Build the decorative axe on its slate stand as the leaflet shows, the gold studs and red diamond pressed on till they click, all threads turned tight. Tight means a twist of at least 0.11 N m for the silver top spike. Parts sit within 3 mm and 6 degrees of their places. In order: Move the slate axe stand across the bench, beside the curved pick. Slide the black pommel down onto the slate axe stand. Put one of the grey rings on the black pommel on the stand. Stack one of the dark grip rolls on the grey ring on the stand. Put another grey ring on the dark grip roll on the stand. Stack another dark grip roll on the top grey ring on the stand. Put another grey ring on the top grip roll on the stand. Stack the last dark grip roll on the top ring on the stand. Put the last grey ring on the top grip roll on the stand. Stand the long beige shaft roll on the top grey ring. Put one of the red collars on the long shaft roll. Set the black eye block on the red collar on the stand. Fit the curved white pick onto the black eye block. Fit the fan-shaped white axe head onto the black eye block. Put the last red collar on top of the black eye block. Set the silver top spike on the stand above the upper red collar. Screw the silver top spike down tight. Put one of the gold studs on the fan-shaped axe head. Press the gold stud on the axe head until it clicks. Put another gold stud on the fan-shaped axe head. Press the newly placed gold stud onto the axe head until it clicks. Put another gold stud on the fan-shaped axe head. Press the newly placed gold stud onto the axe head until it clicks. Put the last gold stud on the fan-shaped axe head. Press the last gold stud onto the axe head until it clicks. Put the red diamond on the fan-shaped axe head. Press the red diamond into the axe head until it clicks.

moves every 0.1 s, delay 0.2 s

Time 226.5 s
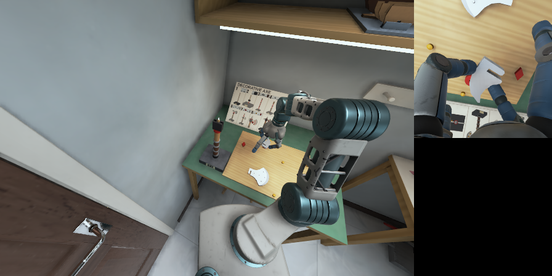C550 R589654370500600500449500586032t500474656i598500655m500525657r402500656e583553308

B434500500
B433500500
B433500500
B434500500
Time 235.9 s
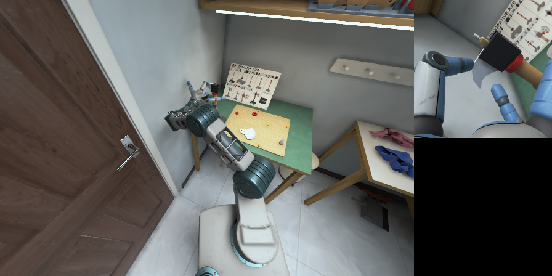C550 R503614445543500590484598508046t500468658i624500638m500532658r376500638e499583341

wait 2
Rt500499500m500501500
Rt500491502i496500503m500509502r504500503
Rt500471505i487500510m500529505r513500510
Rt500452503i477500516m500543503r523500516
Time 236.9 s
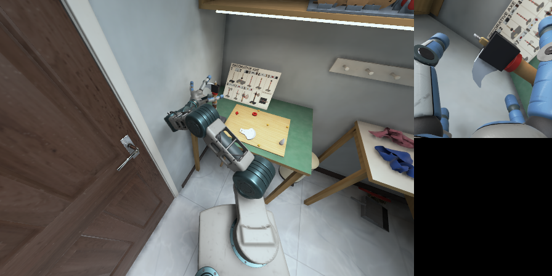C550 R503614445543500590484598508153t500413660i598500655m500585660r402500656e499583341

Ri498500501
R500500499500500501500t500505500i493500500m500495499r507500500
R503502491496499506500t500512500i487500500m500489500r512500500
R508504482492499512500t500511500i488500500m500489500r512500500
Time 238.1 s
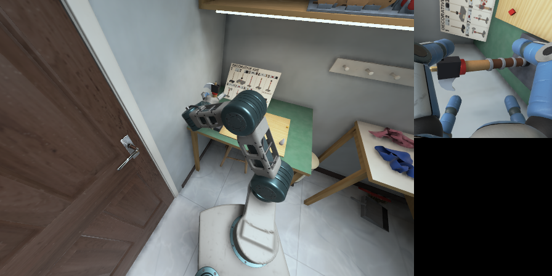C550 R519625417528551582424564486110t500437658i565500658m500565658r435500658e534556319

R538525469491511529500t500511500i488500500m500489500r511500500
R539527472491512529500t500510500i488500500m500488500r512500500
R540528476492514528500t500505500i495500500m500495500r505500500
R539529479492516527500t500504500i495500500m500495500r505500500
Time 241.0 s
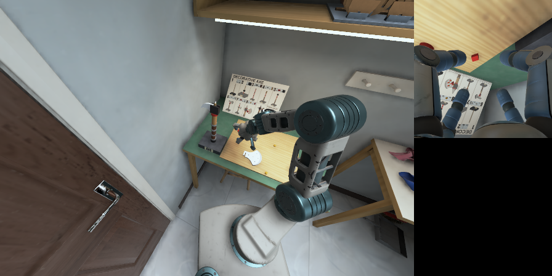C550 R559657393500582557419466548074t500454657i546500658m500546657r453500657e570551307

hold
hold
hold
R506504493495504502500
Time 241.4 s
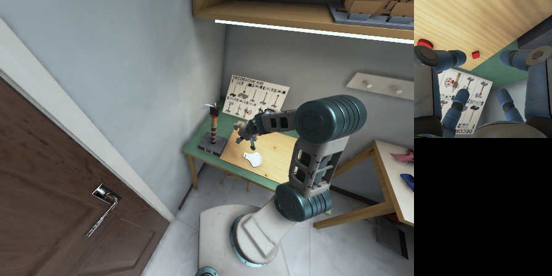C550 R559657393500582558419466548074t500454657i546500658m500546657r453500657e570551308

R513508484490508505500
R520513476485513507500
R524516471481516508500
R527518468478519507500
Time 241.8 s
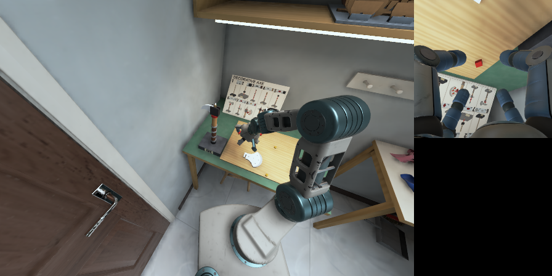C550 R564661387501588547427468561074t500454657i546500658m500547657r453500657e573551307

R528519467478520506500
R527519468478519505500
R525517470480518504500
R520514476484515502500
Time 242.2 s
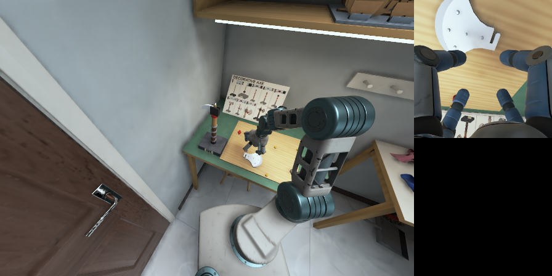C550 R575669372501598518450485585074t500454657i546500658m500547657r453500657e577552311

R514510483489511501500
R507505491494505500500
R503502497
hold
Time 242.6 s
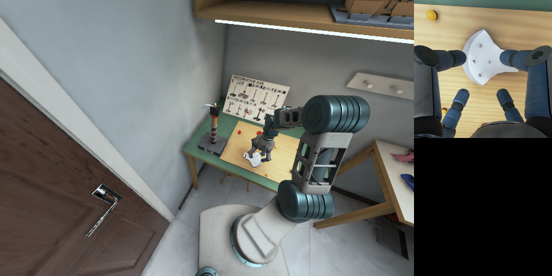C550 R581673364500600501465499594074t500454657i546500658m500547657r453500657e580555315

hold
R500509499499502500500
R500518499499503500500
R500523499
R500521499
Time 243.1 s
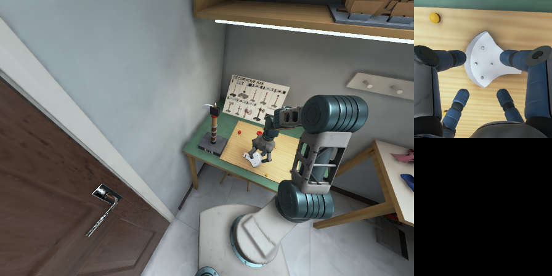C550 R581676364500600500466500594074t500454657i546500658m500547657r453500657e580556318

R500516499
R500510500
hold
R500502500
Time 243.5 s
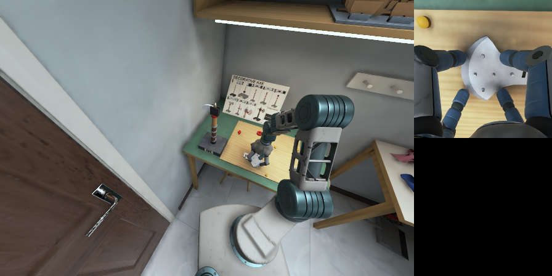C550 R581683364500600499467501594074t500454657i546500658m500546657r453500657e580559323

hold
Rt500504500i495500500m500496500r505500500
Rr501500500
Rt500504500
Rt500504500i495500500m500496500r499500500
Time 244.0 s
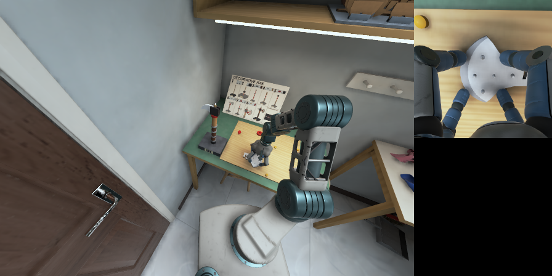C550 R581684364499600500467500594071t500456657i546500657m500545657r455500658e580559323

Rt500504500i495500500m500496500
Rt500504500i499500500m500501500
Rt500501500i497500500m500498500r503500500
Rt500504499i492500498m500493499r508500499
Rt500505499i491500498r509500498
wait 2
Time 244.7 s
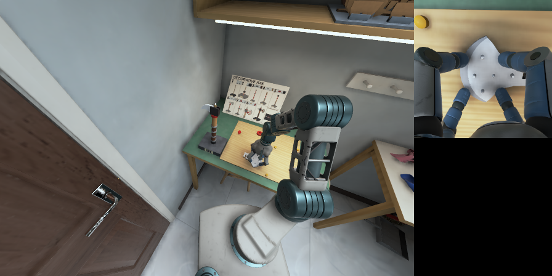C550 R581683364500600500467500594066t500458657i543500658m500543657r458500657e580559323

hold
R500502500
R500501500
R500500500
R500497500
R500493500
R501488503500501499500
R502486506500502499500
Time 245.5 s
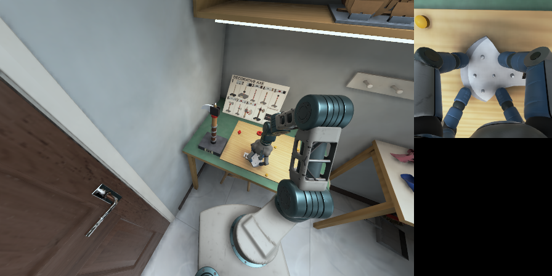C550 R581682364500600500467500594066t500459657i543500658m500543658r458500657e580558321

R504486513500504500500
R507488519500505500500
R510492526500507500500
R512495532500509500500
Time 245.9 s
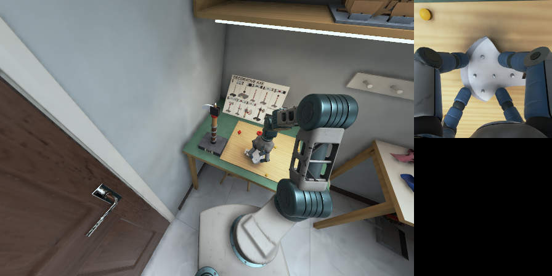C550 R583676369500600500472500596066t500459657i543500658m500543658r458500657e580557321

R514498536500510500500
R514499538500511500500
R514500538501511500500
R514500538501511500500
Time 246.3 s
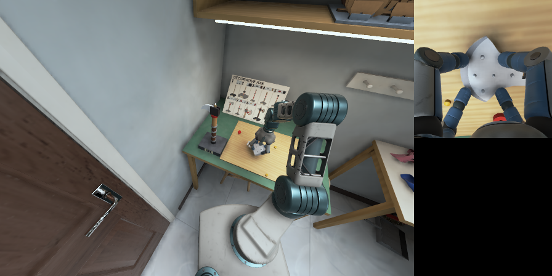C550 R589675383500600499486501599066t500459657i543500658m500543658r458500657e581562330

R515500538501511500500
R515499538501511499500
R514499538501511499500e504524522
R513500537501510500500
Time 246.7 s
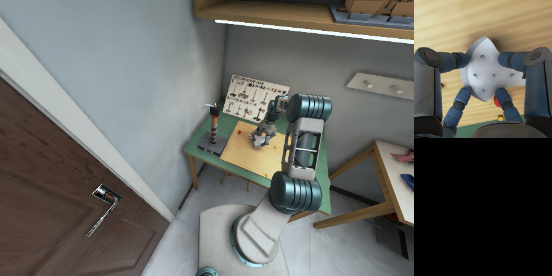C550 R595675399500600499502501600066t500459657i543500658m500543658r458500657e583570340

R513500533501509500500
R511500529501508500500
R508500522501506499500
R506500515501504499500
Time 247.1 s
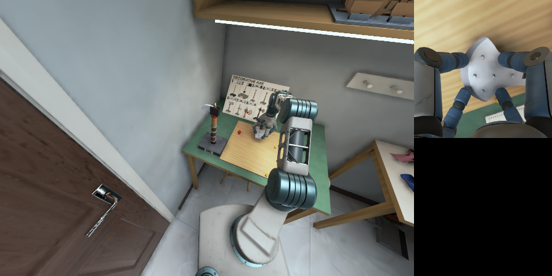C550 R600675413499600499516501599066t500459657i543500658m500543658r458500657e584581349

R503499508
R500499503500501500500
hold
hold
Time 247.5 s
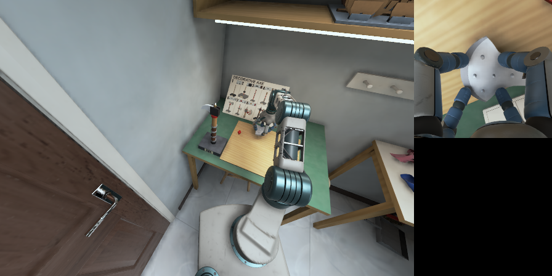C550 R602675417500600500520500598066t500459657i543500658m500543658r458500657e584585352

R501505500501500500500
R501509500
R501512500
R500511500
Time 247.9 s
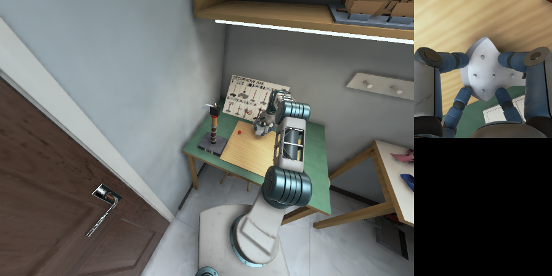C550 R602677417500600500520500598066t500459657i543500658m500543658r458500657e584586352

R500508500
R500506500
R500503500
Rt500504499i492500498m500493498r504500499
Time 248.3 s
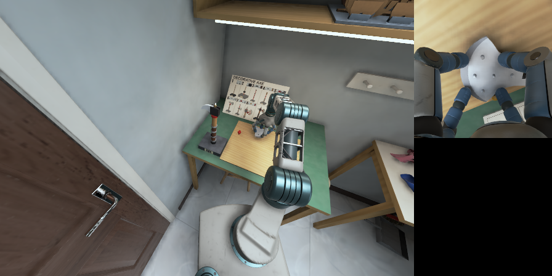C550 R602680417500600500520500598066t500459657i543500658m500543658r458500657e585588353

Rt500499500i497500499m500498499r499500500
Rt500491500i507500500m500507500r491500501
Rt500485500i514500500m500513500r485500501
Rt500484500i516500500m500515500r485500500
Rt500491500i513500500m500512500
R500500500i505500500m500505500r496500500
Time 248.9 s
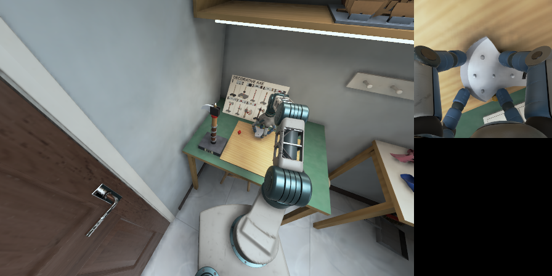C550 R602681417500600500520500598084t500448657i550500658m500550657r449500658e585588353

Ri501500500
Ri499500500
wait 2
R500503500
R500506500
R500507500
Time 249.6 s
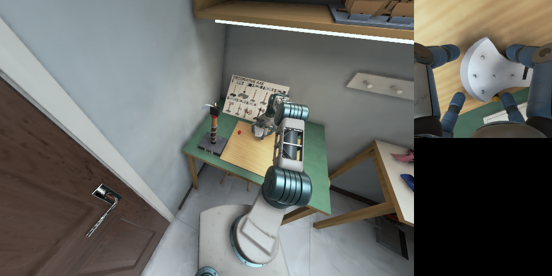C550 R602681417500600500520500598097t500442657i558500657m500558657r443500658e585588353

R500506500
hold
hold
Rt500506500i494500500m500494500r506500500
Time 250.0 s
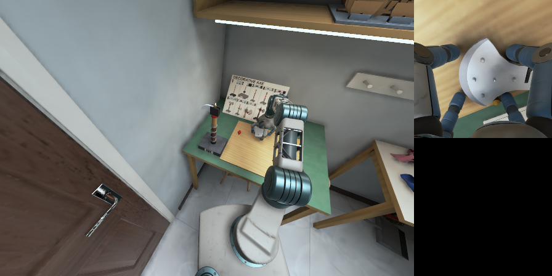C550 R602684417500600500520500598097t500442657i558500657m500558657r443500658e585589353

Rt500512500i488500500m500488500r512500500
Rt500512500i488500500m500488500r512500500
Rt500501500i497500500m500497500r503500500
Rt500507498i486500497m500485497r513500497
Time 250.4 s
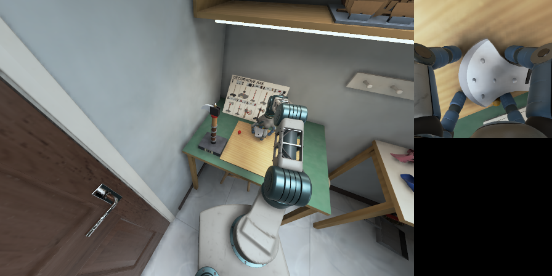C550 R602684417500600500520500598084t500449658i552500658m500552658r449500658e585589353

Rt500515496i474500493m500473493r525500493
Rt500520494i468500490m500468490r531500490
Rr530500491
Rt500518496
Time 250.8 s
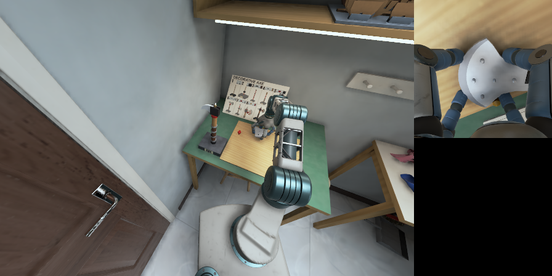C550 R602684417500600500520500598081t500451657i551500657m500551657r451500657e585589353

Rt500517496
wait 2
R498491500
R495482499
R485473497
R476470496
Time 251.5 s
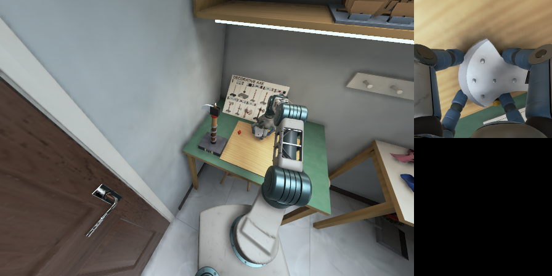C550 R601681417500600500520500598081t500451656i551500657m500551657r451500657e584587352

R471474496
R473482496
R484491497
R494497499
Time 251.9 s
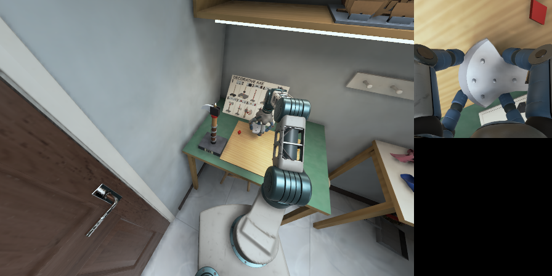C550 R592671416500600501520499598081t500451656i551500657m500551657r451500657e578578349

hold
hold
hold
B497500500
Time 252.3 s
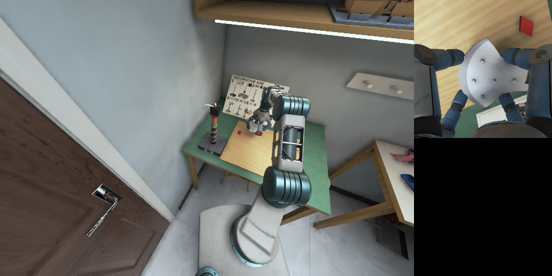C550 R589669415500600500520500598081t500451656i551500657m500551657r451500657e578577349

Ri469501490m501468490r529501491 B489500501
R499499499i469501490m501468490r529501491 B476500502
Ri469501490m501468490r529501491 B464500504
R500498498i469501491m501468491r529501491 B453500505
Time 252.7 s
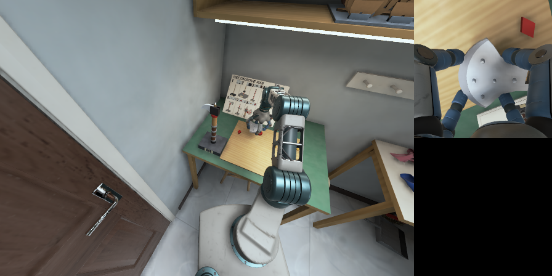C550 R589670415500600500520500598081t500451656i551500657m500551657r451500657e577577346

Ri469501491m501468491r529501491 B446500506
Ri469501491m501468491r529501491 B440500507
Ri469501490m502468490r529501491 B437499507
Ri469501490m502468490r529501491 B438499507
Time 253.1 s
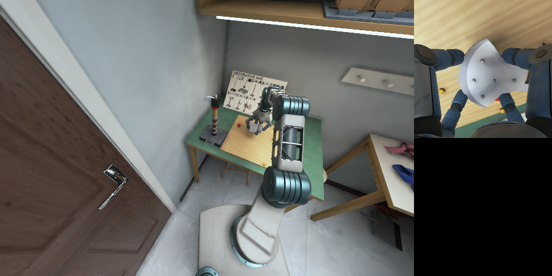C550 R589669415500600500520500598081t500451656i551500657m500551657r451500657e577577345

Ri469501490m502468490r529501491 B441500505
Ri469501491m502468491r529501491 B446500504
Ri469502491m502468491r529502491 B454500505
Ri469502490m502468490r529502491 B465500505
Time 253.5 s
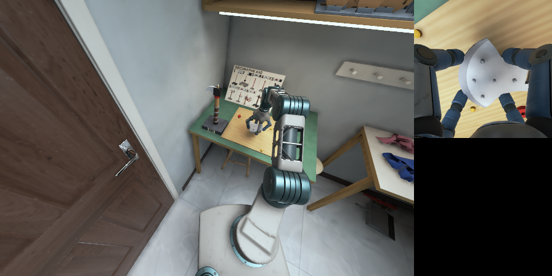C550 R589669415500600500520500598081t500451656i551500657m500551657r451500657e577577346

Ri469502490m502468490r529502491 B477500502
Ri469502490m502468490r529502491 B489500501
Ri469502491m502468491r529502492
Ri469502491m502468490r529502491
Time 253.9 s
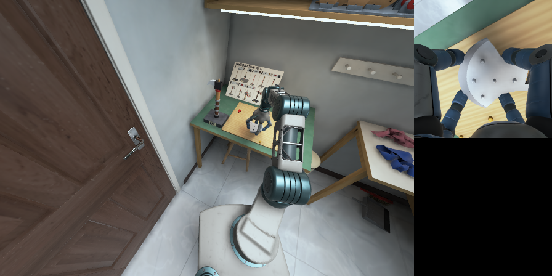C550 R589669415500600501520499598081t500451656i551500657m500551657r451500657e577577349

Ri469502491m502468490r529502491
Ri469502491m502468490r529502491
Ri469502491m502468490r529502491
Ri469502491m502468490r529502491
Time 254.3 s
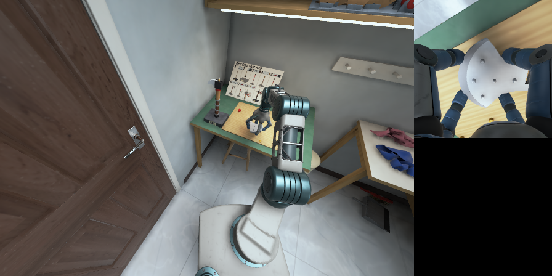C550 R589669415500600500520500598081t500451656i551500657m500551657r451500657e578577349

Ri469502491m502468490r529502491
Ri469502491m502468490r529502491
Ri469502491m503468490r529502491
Ri469502491m503468490r529502491
R498496502502499499500i469502491m503468490r529502491
R494486506505496496500i469502491m503468490r529502491
R488475511510492493500i469502491m503468490r529502491
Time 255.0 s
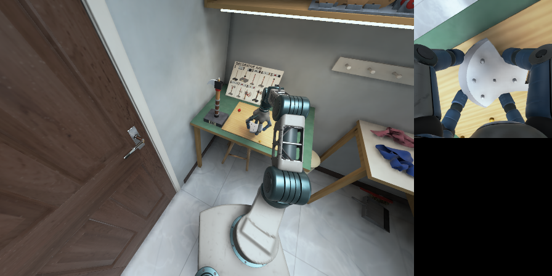C550 R589669415500600501520499598081t500451656i551500657m500551657r451500657e577576349

R483464516514489490500i469502490m503468490r529502491
R481456518516488488500i469502490m503468490r529502491
R480451519517488487500i468502490m503468490r529502491
R479449519517490486500i468502490m503468490r529502491
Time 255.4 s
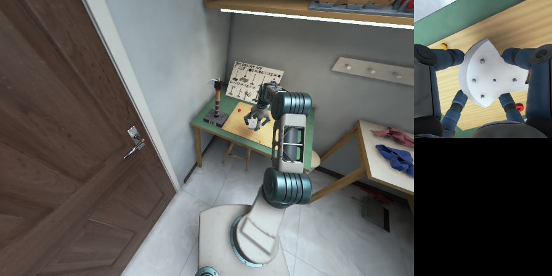C550 R584657421510598517507482598081t500451656i551500657m500551657r451500657e570567342

R478449519518492486500i468502490m503468490r529502491
R476449519518493486500i468502490m503468490r529503491
R474450518518495486500i468503490m503468490r529503491
R471452519519496486500i468503490m503468490r529503491
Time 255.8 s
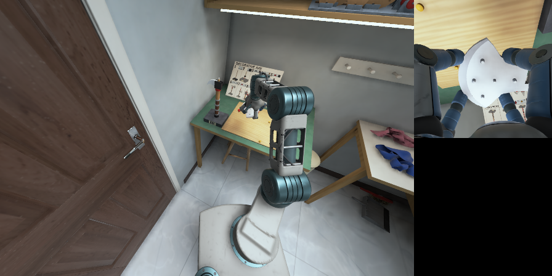C550 R576636430524587543487459590081t500451656i551500657m500551657r451500657e561558332

R468454519519497486500i468503490m503468490r529503491
R465457520519497486500i468503490m503468490r529503491
R460461521519497485500i468503490m503468490r528503491
R458466521518498485500t500516497i468503491m503468490r528503492
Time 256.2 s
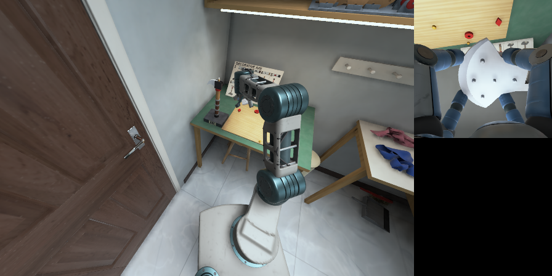C550 R564615438536566566472440575081t500451656i551500657m500551657r451500657e550556329

R458473520516498485500i468503491m503468490r528503492e465515514
R464483517513498486500i468503491m503468490r528503492e469516514
R475494512509498490500i468503490m503468490r528503491
R484502508505499494500i468503490m503468490r528503491
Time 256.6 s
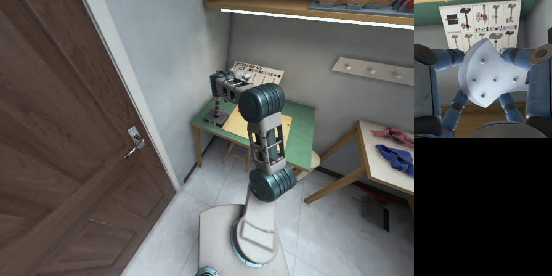C550 R547601447544540580455432558081t500451657i551500657m500551657r451500657e537560334

R493507504i468503490m503468490r528503491
R499507501501500499500i468503491m503468490r528503492
R501504500i468503491m503468490r528503492
Ri468503491m503468490r528503492
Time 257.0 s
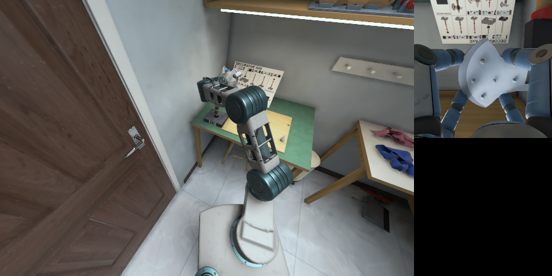C550 R542602450546532583449433554081t500451657i551500657m500551657r451500657e532563336

Ri468503491m503468490r528503492
Ri468503491m503468490r528503492
Ri468503491m503468490r528503492
R500501499500501500500i468503491m503468490r528503492
R499503499500503500500i468503491m503468490r528503492
R499506500i468503491m504468490r528503492
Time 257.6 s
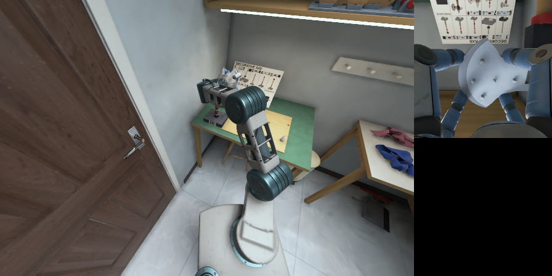C550 R542602450546531583449432553081t500451657i551500657m500551657r451500657e532563337

R500507501i468503490m504468490r528503492
R502505501i468503490m504468490r528503492
R502505502500500499500i468503490m504469490r528503491
R502506501505500496500i468503491m504469491r528503492
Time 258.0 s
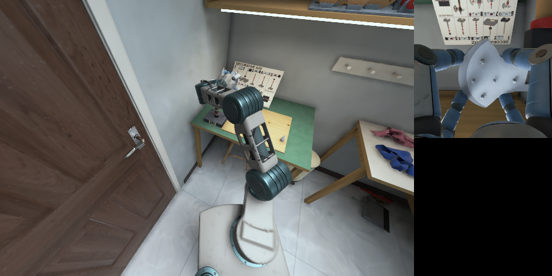C550 R541604450548531582451432554081t500451657i551500657m500551657r451500657e530564338

R501508500510500493500i468503491m504468491r528503492
R499506499513500491500i469503491m504467490r528503492
R498506498514500490500i468503491m504468490r528503492
R498508498511500491500i468503491m504469491r528503492
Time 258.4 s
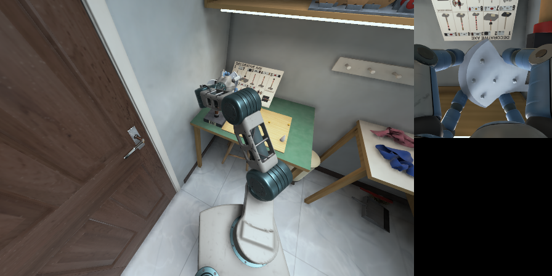C550 R542605450549520585447429547081t500451657i551500657m500551657r451500657e528568340

R498511498507500493500i468503491m504469491r528503492
R498514499503500495500i468503491m504468491r528503492
R498517500i468503491m504468491r528503492
R498519501497500497500i468503490m504468490r529503491
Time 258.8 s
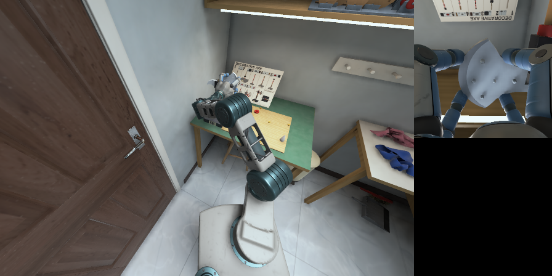C550 R542606450551501586441428536081t500452657i550500657m500552657r451500657e524574344

R498520501t500512497i469504490m504466490r530504491
R498520502t500514496i471500491m500465491r530500491
R497521503
R497521503
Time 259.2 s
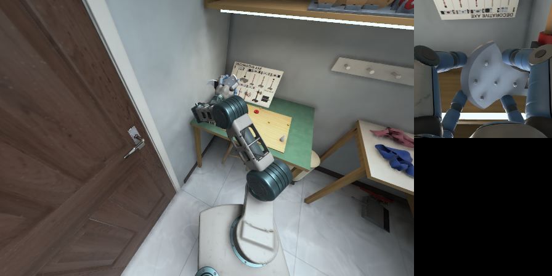C550 R542609450551498586441427534081t500456656i550500657m500556657r450500657e522577345

hold
hold
Rt500511497
hold
